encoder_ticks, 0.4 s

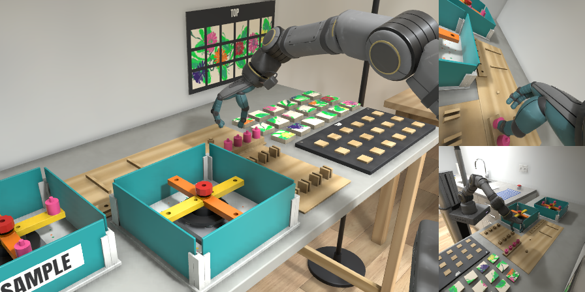R joints 14 46 -25 64 53 54 -66, 611 -201 94, -1 1 -100, 97 23 0, 33, tips 12 17 104, 20 62 105, 6 62 105. Torso joints 525. Base. Camera 236 645 478, 39 -81 -43, -90 -43 0
2203,2571,1764,2774,2655,2663,1297,33,12,17,104,20,62,105,6,62,105,525,0,0,2048

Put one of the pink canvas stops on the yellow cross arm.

2191,2639,1722,2734,2687,2607,1366,33,13,17,104,20,62,105,6,61,105,525,0,0,2048
